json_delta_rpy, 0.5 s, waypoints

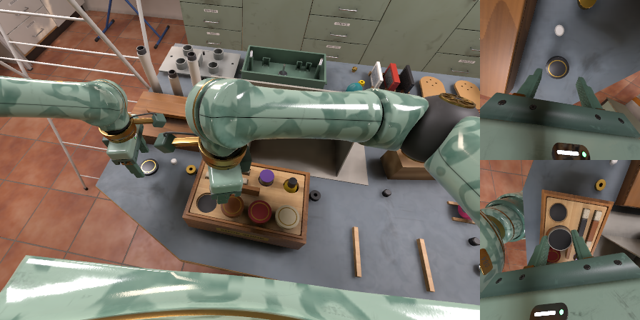R 314 63 156, -2 9 -100, 96 27 0, 43. L 414 296 48, -2 0 -100, -99 -16 2, 67. Base. Head 6 59. Camera 129 7 572, 51 5 -86, 10 -100 0

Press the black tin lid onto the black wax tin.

{"right": {"position": {"x": -7.2, "y": 25.5, "z": -20.8}, "rotation": {"roll": -0.2, "pitch": 0.3, "yaw": 21.1}, "grip": 0.34}, "left": {"position": {"x": 0.1, "y": -0.6, "z": -9.2}, "rotation": {"roll": -0.1, "pitch": -0.2, "yaw": 0.0}}}
